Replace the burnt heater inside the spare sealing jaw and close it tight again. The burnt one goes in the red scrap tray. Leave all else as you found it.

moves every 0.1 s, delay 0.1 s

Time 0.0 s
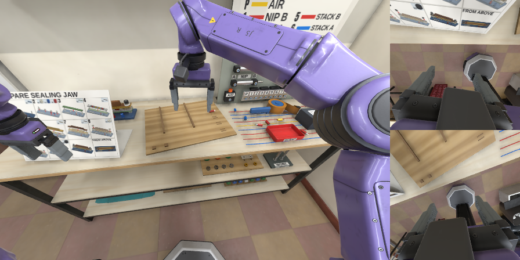C544 R500561339500600500600500497094e561527285 L389588308500600500600500496094e447506254

hold
R500498500 L500498500
R500494500e500494500 L500494500e500494500
R500488500e500488500 L500488500e500488500
R500482500e501481500 L500482500e500480500
R500476499e500477500 L501476499e500477500
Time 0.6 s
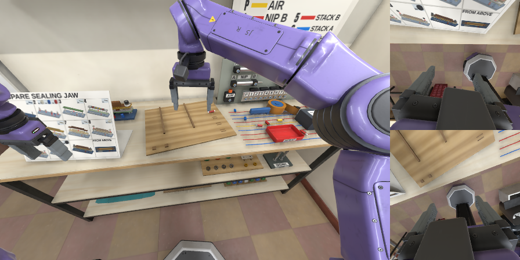C544 R500561339500600500600500497094e561527285 L389588308500600500600500496094e447506254

R501470500e498474499 L500470500e501475499
R500470500e498474499 L500470500e501475498
R500473500e499474499 L500473500e500475499
R500474500e499474499 L500474500e500475499
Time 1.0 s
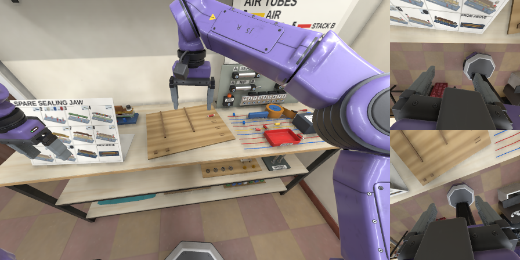C544 R500560339500600500600500497094e560526285 L389586308500600500600500496094e447505254

R500475500e500475500 L500475500e500475500
R500475500e500475500 L500475500e500475500
R500475499e500475500 L500475500e500475500
R500476500e501475500 L500476500e500475500
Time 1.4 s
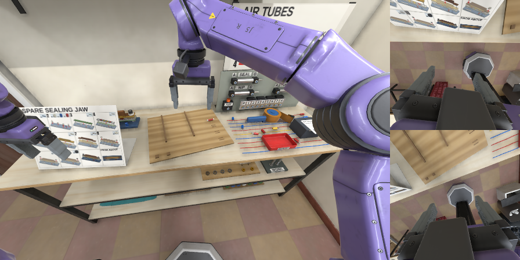C544 R500560339500600500600500497094e560526285 L389586308500600500600500496094e447505253

R500476500e501475500 L500476500e500475500
R500476500e501475501 L500476500e500475500
R500474500e500475500 L500474500e500475499
R500474500e500475500 L500474500e500475500
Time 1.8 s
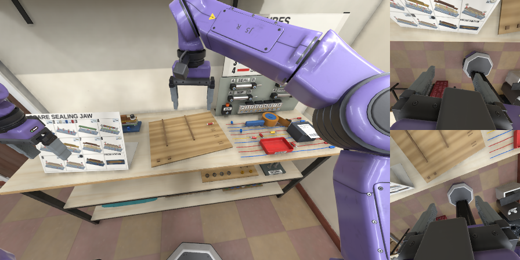C544 R500560339500600500600500496094e560526285 L389587308500600500600500496094e447505254

R500474500e500475500 L501474499e501475500
R500475500e501475500 L501475499e501475500
R500475500e500475500 L500475500e500475500
R501475500e500475500 L500475500e499475500
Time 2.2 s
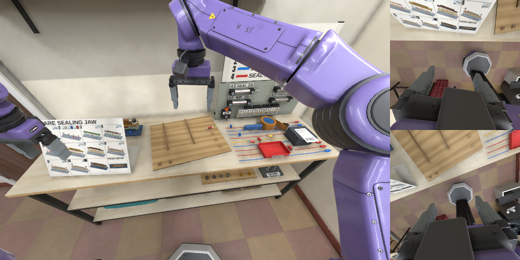C544 R500560339500600500600500497094e560526285 L389586308500600500600500496094e447505253

R501478500e502476500 L500478500e499475501
R500483500e504478502 L500483500e499476502
R500490499e503485502 L500489500e499484502
R500495500
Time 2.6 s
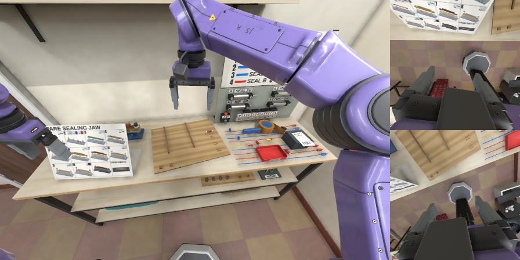C544 R500562339500600500600500497094e561527285 L389588309500600500600500496094e447506254

hold
hold
hold
hold
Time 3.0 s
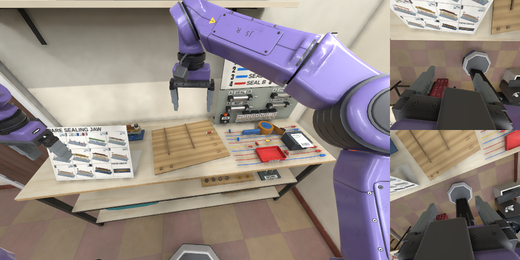C544 R500561339500600500600500497094e561527285 L389588308500600500600500496094e447506254

B500500501
B500500506
B500500513
B500500522
L499500499 B500500529
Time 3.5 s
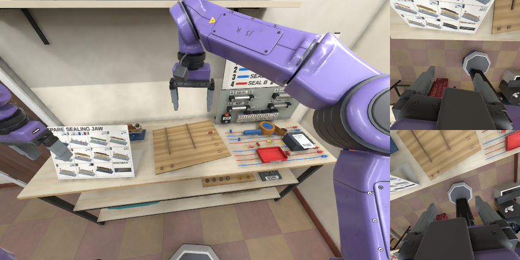C544 R500561339500600500600500497094e560527286 L389588308500600500600500496094e446506253

B500500537
L499500499 B500500543
R499500499 L499500499 B500500550
B500500556
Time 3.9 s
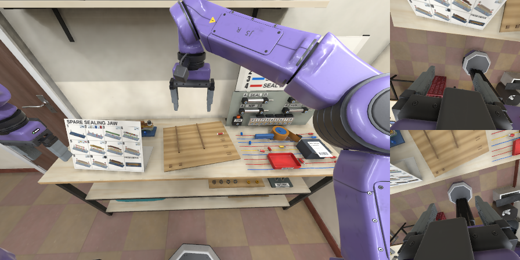C544 R500561339500600500600500497094e560527286 L389588308500600500600500496094e446506253

B500500562
R499499500 B500500567
R499499500 B500500571
B500500576
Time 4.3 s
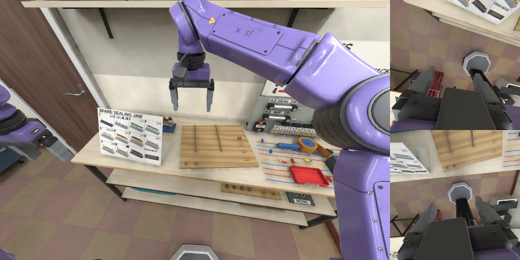C544 R500561339500600500600500497094e559527286 L388588308500600500600500496094e446506252

L500499499 B500500580
B500500583
R499500499 B500500585
L500500499 B500500587
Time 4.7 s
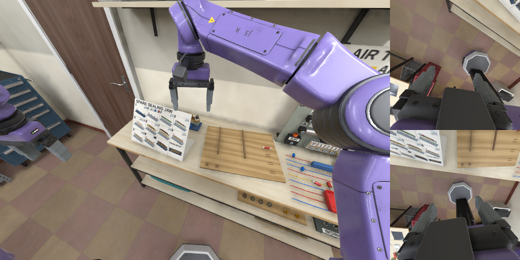C544 R500561339500600500600500497094e558527287 L388588308500600500600500496094e445506252

L500500499 B500500588
B500500588
B500500588
B500500588
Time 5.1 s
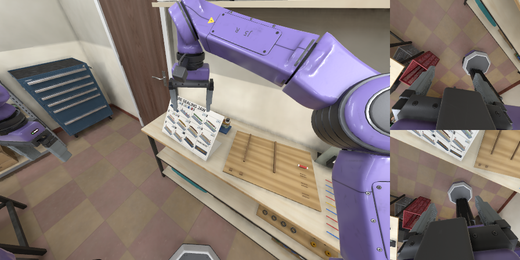C544 R499561339500600500600500497094e558527287 L388588308500600500600500496094e446506252

B500500586
B500500583
B500500580
B500500577
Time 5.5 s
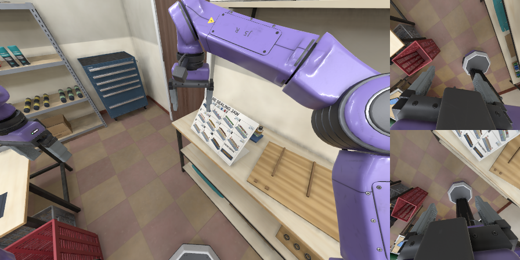C544 R499561339500600500600500497094e559527287 L388588308500600500600500496094e446506252

B500500573
B500500568
B500500562
B500500556
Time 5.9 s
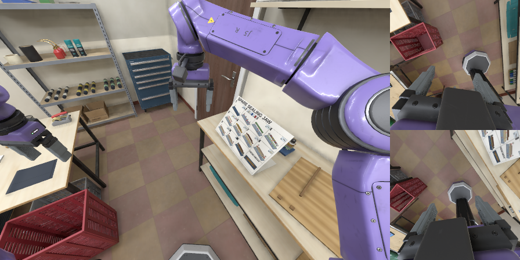C544 R499561339500600500600500497094e559527286 L388588308500600500600500496094e446506252

R502500500 B500500550
B500500544
L501500501 B500500537
B500500529
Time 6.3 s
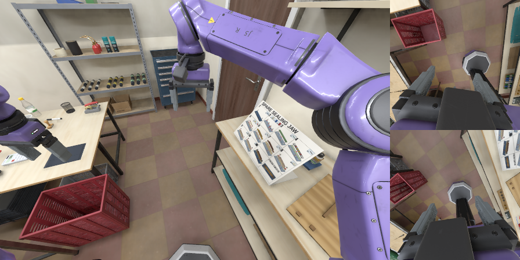C544 R500561339500600500600500497094e560527286 L388588308500600500600500496094e446506253

B500500522
L502499501 B500500514
R502499500 B500500507
B503500501
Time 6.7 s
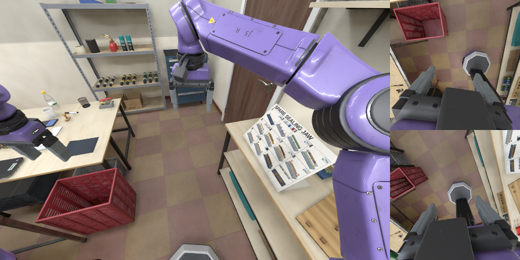C544 R500561339500600500600500497094e561527285 L389588308500600500600500496094e447506254

B510500500
B520500500
B529500500
B538500499
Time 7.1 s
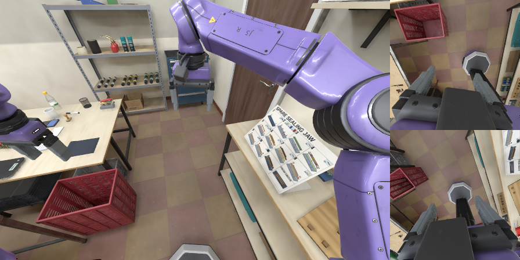C544 R500561339500600501600500497094e561527288 L389588309500600501600500496094e447506257

B546500500
B553500500
R501501501 B558500500
B564500500
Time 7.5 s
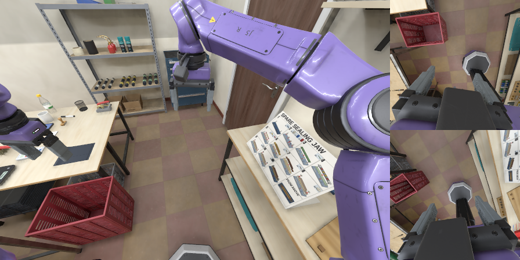C544 R500561339500600500600500497094e561527286 L389588309500600500600500496094e447506254

B568500501
B571500501
B573500500
B574500500
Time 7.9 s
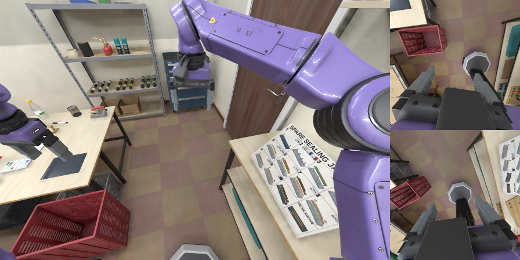C544 R500561339500600500600500497094e561527289 L389588308500600500600500496094e447506258

B573500500
B571500501
B568500501
B564500501
